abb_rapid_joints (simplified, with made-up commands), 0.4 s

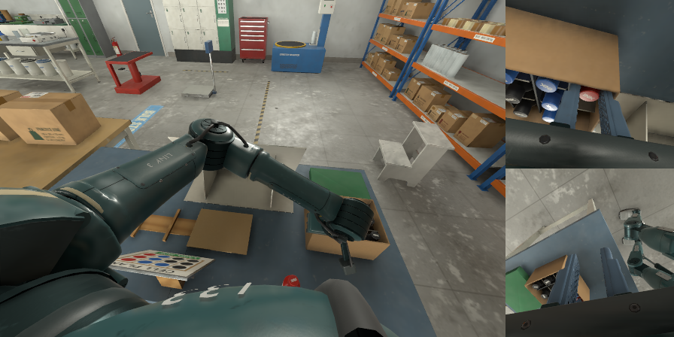R joints 110 82 -90 124 -76 105 -47, 330 -350 325, 0 0 -100, -100 0 0, 27. L joints 80 4 -106 96 -127 83 114, 434 -42 98, 42 8 -90, -23 97 -2, 23. Torso joints 453. Base. Head 23 43. Camera 105 32 586, 68 28 -68, 39 -92 0
T_ROB_R: MoveAbsJ [110.4,82.2,-89.9,123.6,-76.1,105.2,-46.9], v10, fine, tool0;
T_ROB_R: g_MoveTo 26.9;
T_ROB_L: MoveAbsJ [79.7,3.7,-105.7,95.8,-126.6,83.3,113.5], v10, fine, tool0;
T_ROB_L: g_MoveTo 22.9;
Set_torso [453.0];
Set_base [0.0,0.0,0.0];
Set_head [22.8,42.9];

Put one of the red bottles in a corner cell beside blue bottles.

T_ROB_R: MoveAbsJ [110.4,82.1,-89.9,123.5,-76.1,105.3,-46.8], v10, fine, tool0;
T_ROB_L: MoveAbsJ [79.6,3.5,-105.7,95.4,-126.1,83.3,113.1], v10, fine, tool0;
T_ROB_L: g_MoveTo 32.9;
